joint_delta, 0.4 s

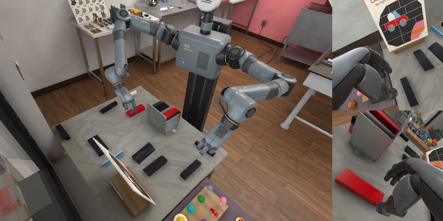R joints 95 83 -112 113 134 -33 -58, 509 -219 63, 1 1 -100, 27 96 1, 52, tips 17 13 123, 27 81 125, 6 81 124, -13 40 66. L joints 57 79 -45 99 90 -67 29, 631 298 231, -16 -20 -97, -98 15 13, 35, tips 16 -21 124, 26 -73 124, 6 -72 125, -13 -41 67. Torso joints 672. Base. Camera 1123 376 854, -63 -35 -69, -53 85 6

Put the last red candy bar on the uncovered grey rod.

R472478499491487528496501t500500500i500500500m500500500r500500499 L500499500499500500500500t500500500i500500500m500500500r500500499 B500500500
